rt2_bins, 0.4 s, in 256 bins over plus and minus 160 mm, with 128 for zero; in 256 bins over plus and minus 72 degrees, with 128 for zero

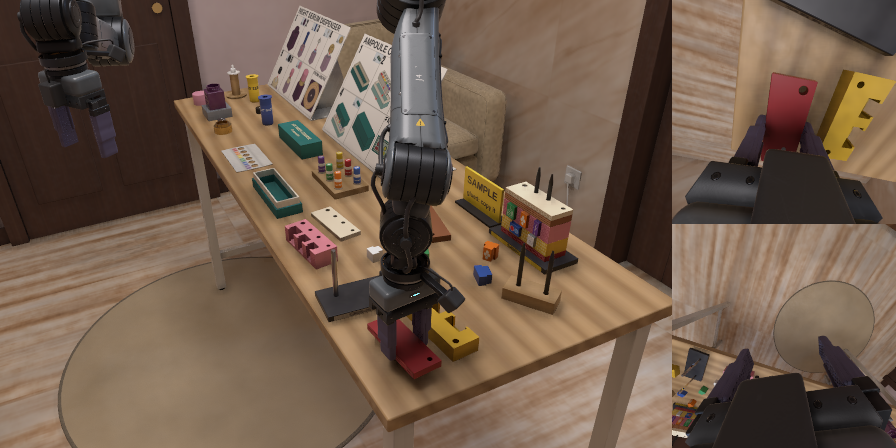R 390 42 1110, 0 0 -100, 0 -100 0, 94. L 320 605 857, 0 0 -100, -87 48 0, 49. Base. Camera 937 906 1481, -71 -48 -51, -53 84 -5

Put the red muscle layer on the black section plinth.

0 128 128 128 128 128 128 0 99 95 180 128 128 184 152 128 128 128
